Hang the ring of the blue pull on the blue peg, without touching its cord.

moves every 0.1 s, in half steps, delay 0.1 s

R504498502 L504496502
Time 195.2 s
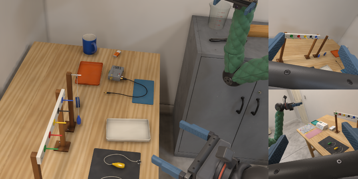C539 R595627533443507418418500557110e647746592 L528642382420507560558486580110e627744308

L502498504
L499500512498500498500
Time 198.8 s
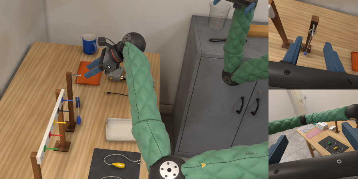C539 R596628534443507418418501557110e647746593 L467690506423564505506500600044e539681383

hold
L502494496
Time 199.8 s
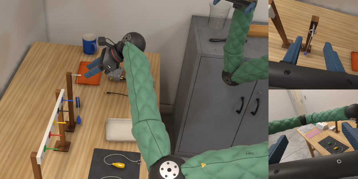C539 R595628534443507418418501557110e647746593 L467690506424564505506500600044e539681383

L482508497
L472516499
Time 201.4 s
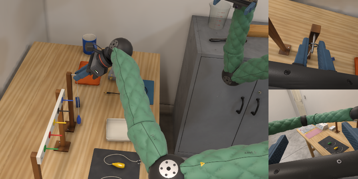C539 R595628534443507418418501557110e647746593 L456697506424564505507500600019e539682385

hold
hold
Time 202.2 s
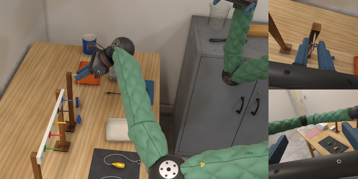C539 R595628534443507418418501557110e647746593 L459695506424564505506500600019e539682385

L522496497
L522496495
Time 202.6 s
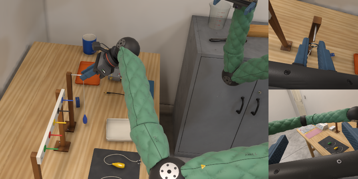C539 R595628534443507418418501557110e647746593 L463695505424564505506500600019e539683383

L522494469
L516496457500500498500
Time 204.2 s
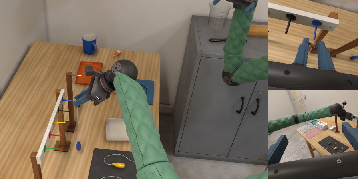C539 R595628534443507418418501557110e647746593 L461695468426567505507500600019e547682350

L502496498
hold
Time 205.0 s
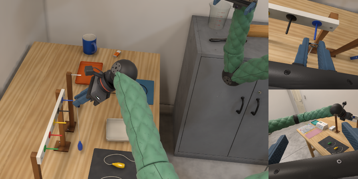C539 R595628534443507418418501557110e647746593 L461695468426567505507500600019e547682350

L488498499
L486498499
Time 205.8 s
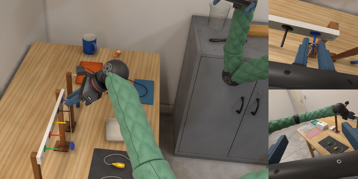C539 R595628534443507418418501557110e647746593 L454696469426567505507500600019e546682352

L498502496
hold
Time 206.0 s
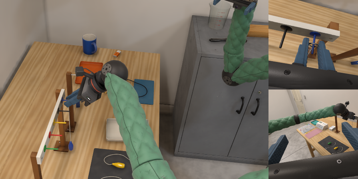C539 R595628534443507418418501557110e647746593 L454697469426567505507500600019e546683353

hold
hold
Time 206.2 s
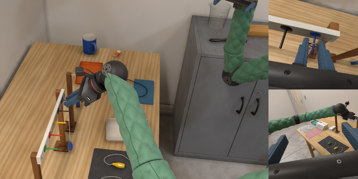C539 R596628534443507418418501557110e647746593 L453697469426567505507500600019e546683353

L502500498
hold
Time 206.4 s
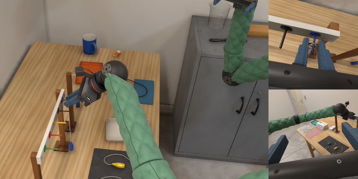C539 R595628534443507418418501557110e647746593 L453697469426567505507500600019e546683353

hold
L502496498
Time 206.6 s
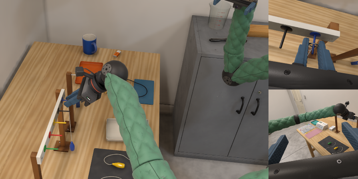C539 R595628534443507418418501557110e647746593 L453697469425566505507500600019e546683353

L502496498500500500500
hold
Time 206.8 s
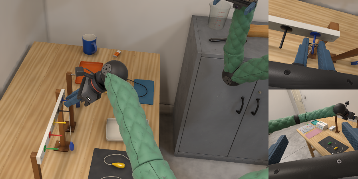C539 R595628534443507418418501557110e647746593 L453697469426567505507500600019e546683353

hold
L502496498500500500525
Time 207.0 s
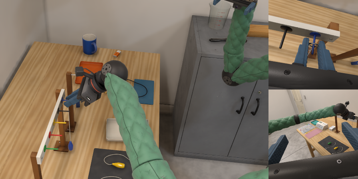C539 R595628534443507418418501557110e647746593 L453697469425567505507500600019e546683353

hold
hold
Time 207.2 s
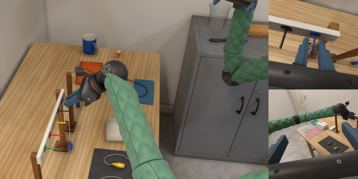C539 R595628534443507418418501557110e647746593 L453697469426567505507500600024e546683353

hold
hold
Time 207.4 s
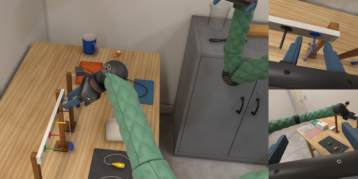C539 R595628534443507418418501557110e647746593 L453697469426567505507500600044e546683353

L510496496
L522494497
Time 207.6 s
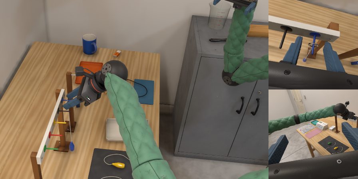C539 R595628534443507418418501557110e647746593 L454697469426567505507500600044e546683353

L542482496
L564464495502500500540
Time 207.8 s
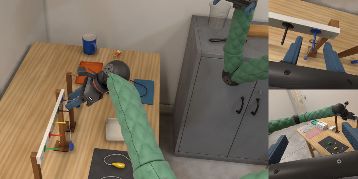C539 R595628534443507418418501557110e647746593 L456696469426567505507500600044e546683352

L576450494502500500540
L574444494500500500540
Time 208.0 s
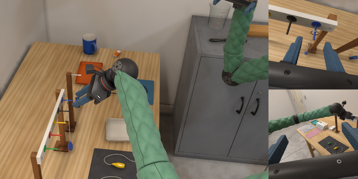C539 R595628534443507418418501557110e647746593 L464692468425566506507499600054e547682349

L558452495500500500540
L540466496500500498526
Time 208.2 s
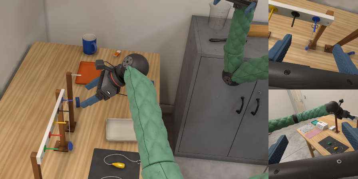C539 R596627534443507418418501557110e647746593 L471686467425566506507499600094e547681347

L520482499
hold
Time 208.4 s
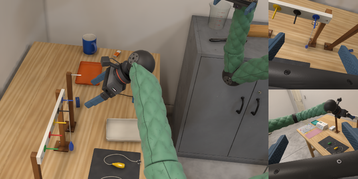C539 R596628534443507418418501557110e647746593 L474684467426567506507499600110e547680346

hold
hold
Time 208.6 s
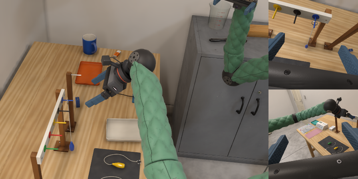C539 R595628534443507418418501557110e647746593 L474683467426567506507499600110e547679347

L504496498
hold
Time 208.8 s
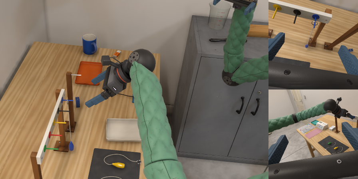C539 R595628534443507418418501557110e647746593 L474684467426567506507499600110e547679347

hold
L504496498
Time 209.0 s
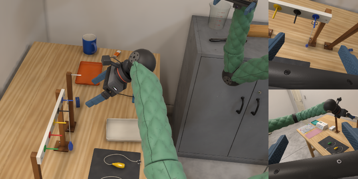C539 R595628534443507418418501557110e647746593 L475683467426567506507499600110e547679347

hold
hold
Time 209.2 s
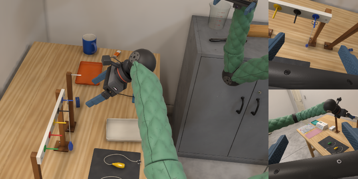C539 R595628534443507418418501557110e647746593 L475683467426567506507499600110e547679347

hold
hold
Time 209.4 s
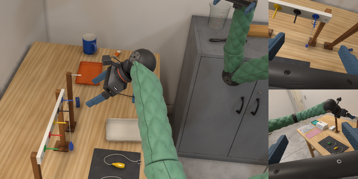C539 R595628534443507418418501557110e647746593 L475683467426567506507499600110e547679347

hold
hold
hold
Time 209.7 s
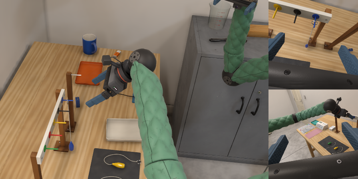C539 R595628534443507418418501557110e647746593 L475683467426567506507499600110e547679347

hold
hold
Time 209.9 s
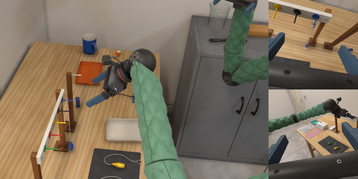C539 R595628534443507418418501557110e647746593 L475683467426567506507499600110e547679347

hold
hold
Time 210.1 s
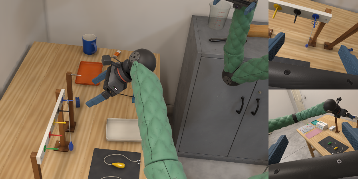C539 R595628534443507418418501557110e647746593 L475683467426567506507499600110e547679347

hold
hold
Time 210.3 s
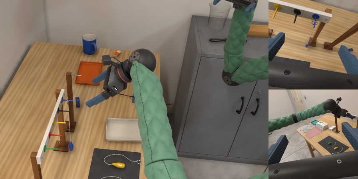C539 R595628534443507418418501557110e647746593 L475683467426567506507499600110e547679347

hold
hold
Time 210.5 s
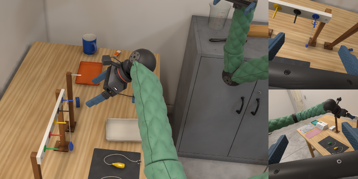C539 R595628534443507418418501557110e647746593 L475683467426567506507499600110e547679347

done
